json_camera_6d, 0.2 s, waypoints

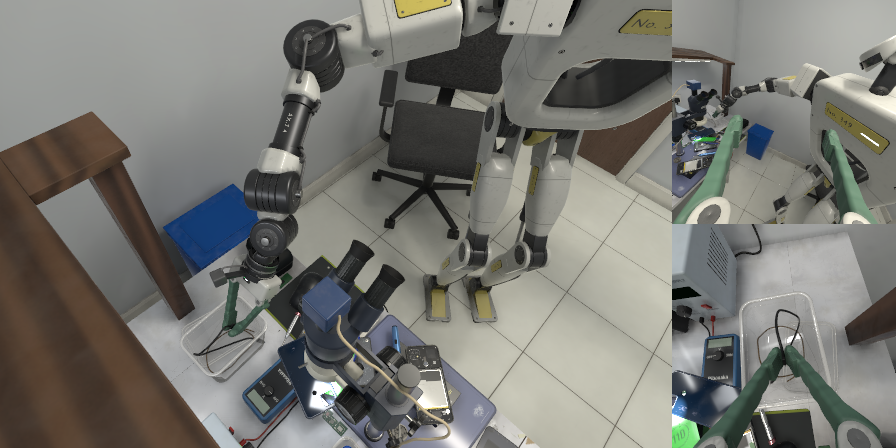R -218 218 897, -41 81 41, -74 -56 37, 4. L 670 -143 555, -86 -33 38, 48 -76 44, 124. Camera 960, 5 -59 -81
{"right": {"position": [-0.218, 0.218, 0.897], "rotation": [-0.529, 0.152, -0.835, -0.740, -0.564, 0.366], "gripper": 0.004}, "left": {"position": [0.670, -0.143, 0.555], "rotation": [-0.147, -0.563, -0.813, 0.484, -0.758, 0.437], "gripper": 0.124}}

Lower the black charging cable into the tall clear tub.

{"right": {"position": [-0.218, 0.219, 0.899], "rotation": [-0.530, 0.154, -0.834, -0.739, -0.566, 0.365], "gripper": 0.044}, "left": {"position": [0.670, -0.143, 0.555], "rotation": [-0.147, -0.563, -0.814, 0.485, -0.758, 0.437], "gripper": 0.124}}
